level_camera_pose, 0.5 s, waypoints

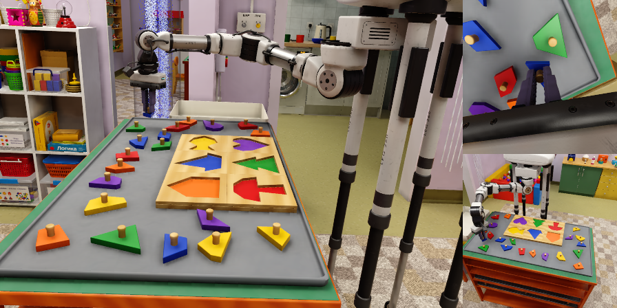R -267 307 1276, 0 100 1, -93 -1 37, 13. Base. Camera 388, 1 34 94, 100 -4 0
R433577569500600501407499537013 B500500500

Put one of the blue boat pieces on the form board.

R447575540500600500444500583000
